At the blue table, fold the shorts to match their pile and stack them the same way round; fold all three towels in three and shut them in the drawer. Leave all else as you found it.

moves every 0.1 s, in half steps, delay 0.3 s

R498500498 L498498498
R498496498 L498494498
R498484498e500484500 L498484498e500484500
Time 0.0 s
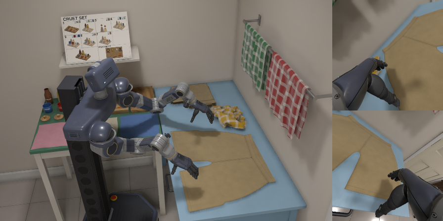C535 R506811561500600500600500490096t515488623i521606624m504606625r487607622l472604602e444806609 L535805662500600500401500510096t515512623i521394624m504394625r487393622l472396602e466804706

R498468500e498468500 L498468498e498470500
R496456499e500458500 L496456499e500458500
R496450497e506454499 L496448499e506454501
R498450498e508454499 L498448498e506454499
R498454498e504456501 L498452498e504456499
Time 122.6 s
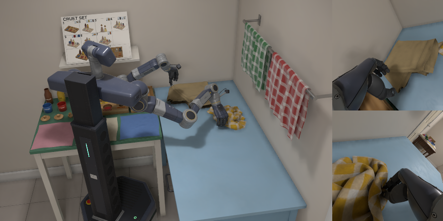C535 R572832689502600505546503411000t516536625i521552626m504550626r487546622l473549609e514790648 L495787753500600500455500411049t515485624i521422625m504422626r487421622l472420609e413774727

R497470483
R495466483
R495466483e506484485
R496470485
R497480491
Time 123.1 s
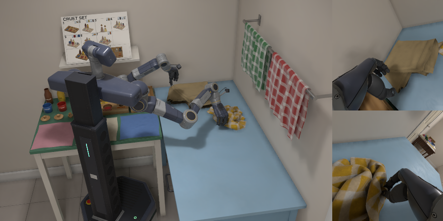C535 R571829687502600505546503411000t517537625i521552626m508551626r487546622l473549609e514789646 L496788753500600500455500411049t515485624i521422625m504422626r487421622l472420609e413774727

hold
hold
hold
R496496485500494500500
R494492471498488500500
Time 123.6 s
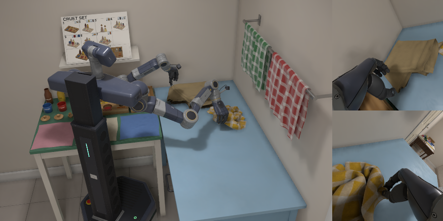C535 R571823685502600505546503411000t517537625i521552626m508551626r487546622l473549609e515786643 L495787753500600500455500411049t515485624i521422625m504422626r487421622l472420609e413774727

R493488456498482500500
R492486448498478502500
R490488446496476501500
R492490448496474499500e481498438
R492490448496474499500
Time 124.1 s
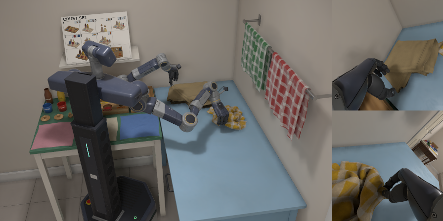C535 R570821678501600503555502417000t517537625i521552626m508551626r487546622l473549609e513787636 L495787753500600500455500411049t515485624i521422625m504422626r487421622l472420609e413774727

R492490448496474499500
R494492450496474499500
R494492450497472495500
R492494450497472493500
R491494452497472495500
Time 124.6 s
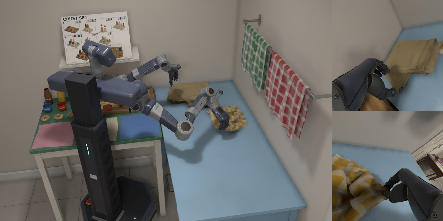C535 R568819663501600500574499433000t518537625i521552626m508551626r487546622l473549609e507788619 L495787753500600500455500411049t515485624i521422625m504422626r487421622l472420609e413774727

R494496459499472496500
R495494467499474494500e448570498
R495494467499480496500e445608538
R495500469496486497500e457584540
R495502479496490497500e474544522
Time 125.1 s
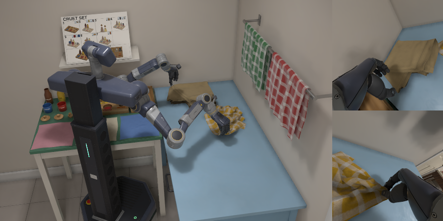C535 R567817650507600498590493457000t518537625i521553626m508551626r487546622l473549609e493796605 L495787753500600500455500411049t515485624i521422625m504422626r487421622l472420609e413774727

Re489518508
hold
R498498500
hold
hold
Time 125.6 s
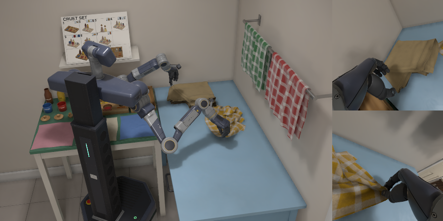C535 R567818646508600497593491464000t518537625i521553626m508551626r487546622l473549609e486808611 L495787753500600500455500411049t515485624i521422625m504422626r487421622l472420609e413774727

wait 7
R496498499500494498500e493508505 L504502488502506498500t500497500i500503500m500504500r500504500l501503500
R496498497500488498500e488518510 L513504480505514497500t500495500i500505500m500506500r500505500l501505500
R495498495500484498500e483524516 L521506469505522493500r500505500l500505500
R495498495500480498500e481526519 L526508462505528491500t500499500i501500500m500501500
R495498495500478498500e481526519 L529510460507530491500t501491499i500504500m500503499
R495498495500478498500e483522520 L529510460508530489500t500498500i500502500m500501500
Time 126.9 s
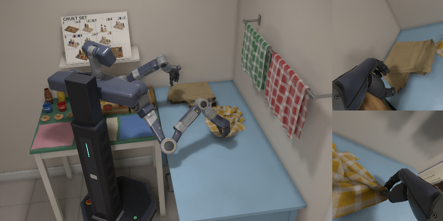C535 R567818645509600497595491470000t518537625i521553626m508551626r487546622l473549609e484811613 L498788750502600502448503414041t515482625i521425625m504426626r487425622l473423609e413776727

R495498495500480498500e485520518 L529510460506530489500t501492498i499505499m500503499
R495498495500480498500e485516516 L529510460506530489500t500502500i500499500m500499500
R495498495498478498500e488514512 L529510460508530489500i500499500
R495498495500478498500e490512511 L529510460507530491500
R495498495500478498500 L528510462507530491500
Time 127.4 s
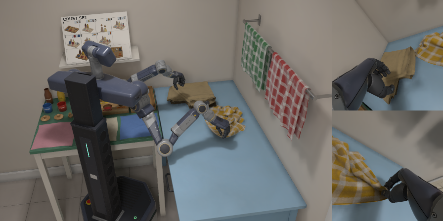C535 R566818645511599499599489487000t519537625i521553626m508551626r487546622l473549609e480816617 L506791740511599506429512431032t515476624i521429625m504429625r487427622l472425609e412782725

R497498495500478498500e492508511 L528510462506528489500
R497498495500480498500e495510517 L528510462506528489500
R494498497500480498500e495510517 L528508462508530489500
R495498495500478498500e498510516 L528510462507530491500
R495498495500480498500e500508514 L526510462505528491500
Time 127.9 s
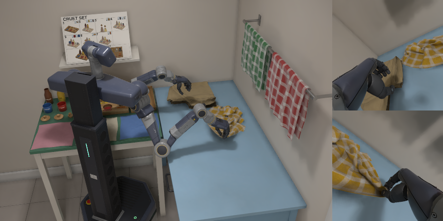C535 R565817644512599502599488510000t519537625i521553626m508551626r487546622l473549609e477820621 L516795728524597508413525457035t515478624i521428625m504428625r487427622l472425609e411787723

R494498497500484498500 L521508471505522491500
R496498497500488498500e503502509 L513504480503516492500
L506500489
hold
L496498499500500500500
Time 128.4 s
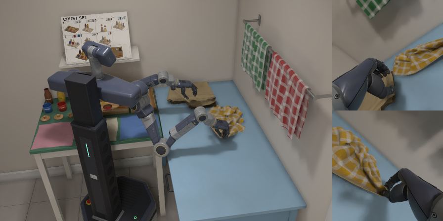C535 R565817643514599504595486528000t519538625i521553626m508551626r487546622l473549609e476821624 L524797719533594507408534482035t515478624i521428625m504428625r487427622l472425609e411789722

hold
hold
hold
R498498500
R497498504500498500500 L498498502
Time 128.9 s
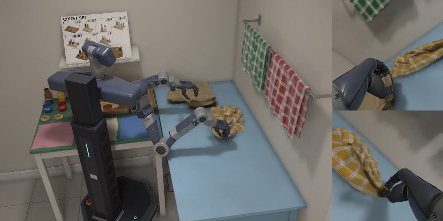C535 R565818643514599504595486529000t519538625i521553626m508551626r487546622l473549609e476822625 L524797718534594506408534484035t515478624i521428625m504428625r487427622l472425609e411789721

R497498508 L495498505 B499499498
R496498512 L492498511500498500500 B498499496
R498498516500498500500 L490500513 B498499495
R497498522500496500500 L489498517500498500500 B498498493
R496498528 L488498522500496500500 B497498492
R497500530500496500500 L486498526500496500500 B496497491
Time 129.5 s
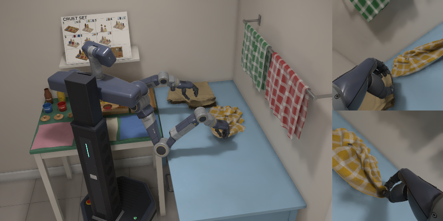C535 R564818643513599504595486529000t519538625i521553626m508551626r487546622l473549609e477822624 L524798719534594506407534483035t515478624i521428625m504428625r487427622l472425609e411789721

R496498536500494500500 L484498528500496500500 B496497489
R496496540 L483498532500494500500 B496497487
R495498544500494500500 L482498538500494500500 B495496486
R495498548500494498500 L480498539500494500500 B494496486
R496498552502494498500 L477500541500494500500e484504522 B494496485
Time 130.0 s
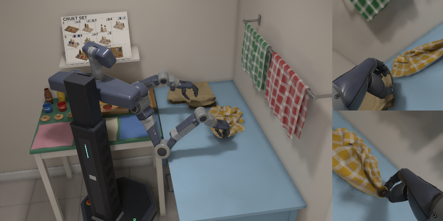C535 R565818643513599504595486529000t519538625i521553626m508551626r487546622l473549609e477822621 L524798719534594506407534484035t515478624i521428625m504428625r487427622l472425609e412791721

R495498556502492500500 L475498545500494498500 B494495483
R495498560500492500500 L476498549500492500500 B493495482
R494500562500492500500 L476498551502492500500 B493495481
R494498566500492500500e517496509 L472498552502492500500 B493495480
R493496570500492498500 L471498556500492500500 B492494479
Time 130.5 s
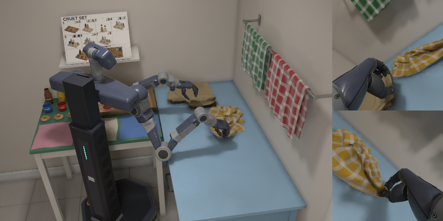C535 R565818644513599504595486529000t519538625i521553626m508551626r487546622l473549609e478822616 L524798719534594506408535483035t515478624i521428625m504428625r487427622l472425609e412793722

R493496570500492498500 L473498558500492500500 B492494479
R493498572500490500500 L471498558500492500500 B492494478
R494498574500490500500 L468500562500490500500 B492494477
R494498578502490500500 L468498564500490500500 B491494477
R492498578500490500500 L468496564500490500500 B491494477
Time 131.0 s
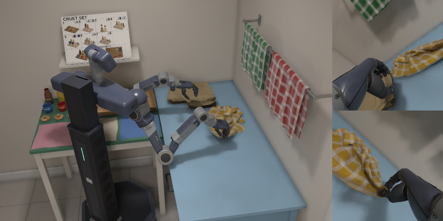C535 R565818644514599504595486529000t519538625i521553626m508551626r487546622l473549609e481821605 L524798719534594506408534484035t515478624i521428625m504428625r487427622l472425609e414796720

R492498578500490500500e526490516 L468498564500490500500 B491493476
R492498580502490498500e526488516 L468500564500490500500 B491493476
R494498580502490498500 L470500564500490500500 B491494476
R494498580500490500500 L467498566500490500500 B491494476
R492498580500490500500 L465498565500490500500 B491493476
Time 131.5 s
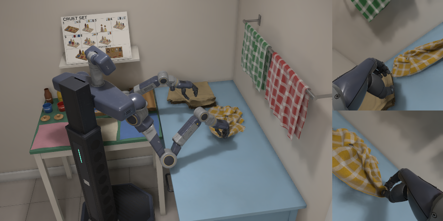C535 R565818644513599504595486530000t519538625i521553626m508551626r487546622l473549609e484819598 L524798719534594506408534483035t515478624i521428625m504428625r487427622l472425609e415799718

R492498580500490500500 L468498564500490500500e478504525 B491493476
R494498578500490500500 L468498562500490500500 B491494476
R494496578500490498500 L468498564500492500500 B491494476
R492496578500490498500 L468498564500492500500 B491494477
R493498574500492500500 L470498560500490500500 B492494478
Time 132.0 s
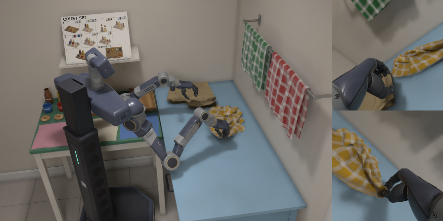C535 R565818644513599504594487530000t519538625i521553626m508551626r487546622l473549609e487816590 L524798719534594506408534483035t515478624i521428625m504428625r487427622l472425609e417801716

R493498572502492500500 L471498558500490500500 B492494479
R493498570502492498500e522484526 L473498558500492500500 B492494479
R494498566500492498500 L473498555502492500500 B492494480
R494498564500492500500 L472498550502492500500 B493495480
R494498562500492500500 L474500551500492500500 B493495481
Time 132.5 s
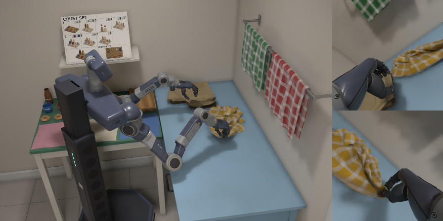C535 R565818644513599504595486530000t519538625i521553626m508551626r487546622l473549609e490813584 L524798720534594506408534483035t515478624i521428625m504428625r487427622l472425609e418803713

R493498558500492498500 L476500549498494500500 B494495483
R494496554500492498500 L477498545500494500500 B494495484
R494498550500494500500 L479498541500494500500 B494496485
R495498546500494500500 L480498537500494500500 B495497486
R495496542 L480498535500494500500 B496497487
